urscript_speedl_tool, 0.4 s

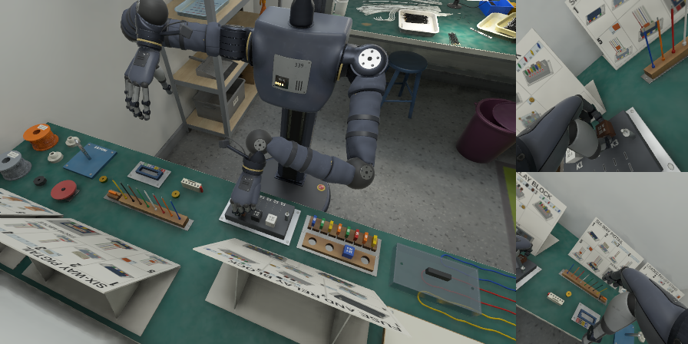R -286 470 615, 0 100 0, -37 0 -93, 96, tips 15 -12 123, 21 106 124, 4 106 125, -13 107 122, -28 104 102. L -61 727 428, -1 100 0, 38 0 92, 11, tips 14 -29 124, 16 -64 125, 6 -45 63, -10 -43 56, -22 -42 51. Base. Camera 796, -1 79 62, 100 2 0

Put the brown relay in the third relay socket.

speedl(in_tool([0.000, 0.000, 0.000, 0.00, 0.00, 0.00]), a=5) # right
rq_move(0) # right
set_thumb([0.000, 0.000, 0.000]) # right
set_index([0.000, 0.000, 0.000]) # right
set_middle([0.000, 0.000, 0.000]) # right
set_ring([0.000, 0.000, 0.000]) # right
set_little([0.000, 0.000, 0.000]) # right
speedl(in_tool([0.000, 0.002, 0.020, 0.00, 0.00, 0.00]), a=5) # left
rq_move(255) # left
set_thumb([0.000, 0.000, 0.000]) # left
set_index([0.000, 0.000, 0.000]) # left
set_middle([0.000, 0.000, -0.003]) # left
set_ring([0.000, 0.000, 0.000]) # left
set_little([0.000, 0.000, 0.000]) # left
set_base([0.000, 0.000, 0.000])
